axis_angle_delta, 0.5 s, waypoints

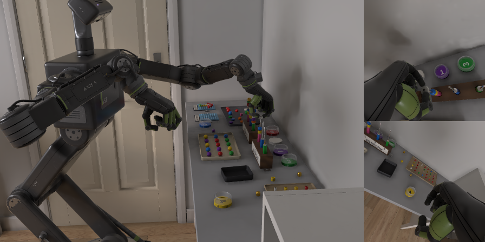R 390 -286 238, 0 1 -100, 99 16 0, 13, tips 17 27 106, 18 67 107, 7 44 74, -10 40 66, -21 39 60. L 643 143 143, -10 -13 -99, -80 -57 15, 5, tips 18 -32 106, 18 -60 108, 6 -43 72, -10 -41 64, -22 -39 57. Base. Camera 729 -1329 660, -24 91 -34, 97 25 -4

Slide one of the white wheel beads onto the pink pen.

right position: 0.0 0.0 0.0; rotation: -0.68 -0.73 0.06 0.1; gripper: 1.4; thumb: 0.0 -0.1 0.0; index: 0.0 0.1 0.1; middle: 0.0 0.0 0.0; ring: 0.0 0.1 0.0; little: 0.0 0.0 -0.1
left position: -0.1 -0.1 -3.0; gripper: 0.4; thumb: -0.1 -0.1 -0.1; index: 0.0 0.1 -0.1; middle: 0.0 0.0 0.0; ring: 0.0 0.1 0.0; little: 0.0 0.0 0.0
base: 0.0 0.0 0.0
